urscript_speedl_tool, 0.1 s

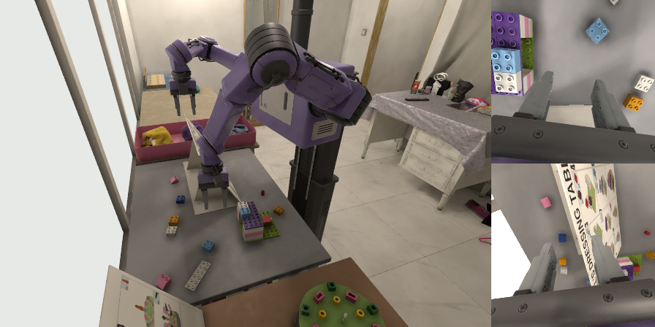R -234 324 914, 0 100 0, 97 0 24, 47. L -101 540 616, 3 99 -13, -99 0 -15, 51. Base. Camera 667, 0 53 85, 100 0 0

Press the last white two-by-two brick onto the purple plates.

speedl(in_tool([0.000, 0.000, 0.000, 0.00, 0.00, 0.00]), a=5) # right
rq_move(126) # right
speedl(in_tool([-0.007, 0.256, 0.072, -0.01, -0.21, 0.24]), a=5) # left
rq_move(116) # left
set_base([0.000, 0.000, 0.00])
